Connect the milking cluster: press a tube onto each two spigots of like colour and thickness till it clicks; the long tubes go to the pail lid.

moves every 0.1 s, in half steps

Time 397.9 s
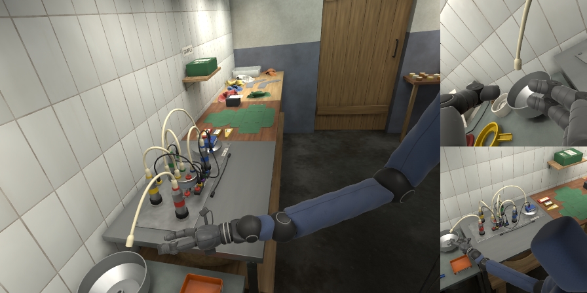C528 R438645372401510495503562579041t500468658i515531660m485532660e628640412

R431480525508508507500t500504499i500497499m500496499e431468491
R435480528507506508500t500509497i500493498m500493498
R442482524506506506500t500501500i500498500m500498500
R454486520505506504500t500496501i500502501m500501501
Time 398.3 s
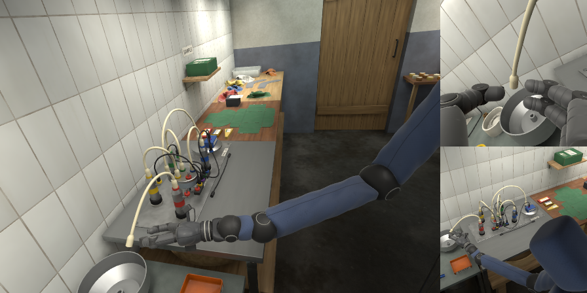C528 R423642378400505501503558581029t500475657i515526659m485526659e615634410

R464488509505504504500t500494502
R481492504
hold
hold
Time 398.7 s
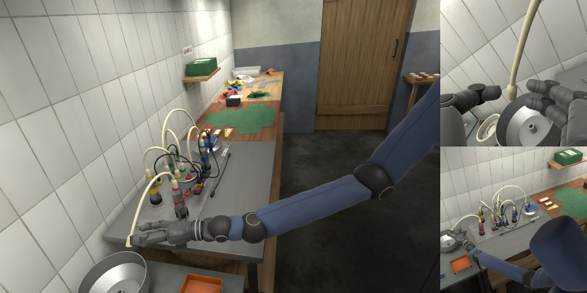C528 R418641379400503502504556583037t500469659i515529660m485529660e610631409

hold
hold
hold
R494496497t500503500i500499500m500499500
R483496498t500506498i500497499m500498499
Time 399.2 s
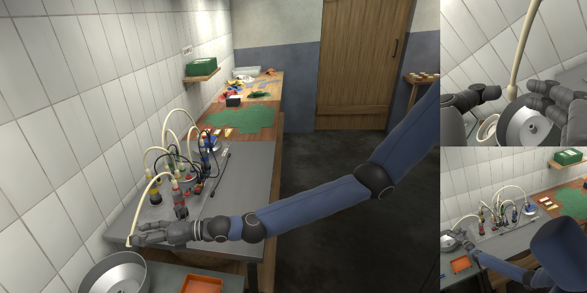C528 R417641379400503502504556583036t500471658i515529660m485528660e609631408

R477496499t500503500i500499500m500499500
R474498499t500504499i500498499m500497499
R478498498t500506498i500496498m500495498e468480495
R486494499t500507497i500495498m500495498e474484499
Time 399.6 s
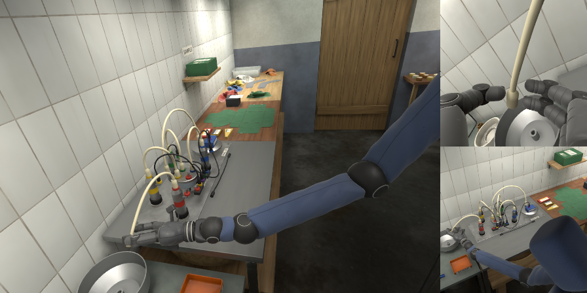C528 R411641379400503502504556582025t500477656i515526658m485524658e604627407

R496496500t500496501i500500501m500501501e484490500
Rt500493503i500502502m500503502
R502496499
Rt500503501i500497501m500497501
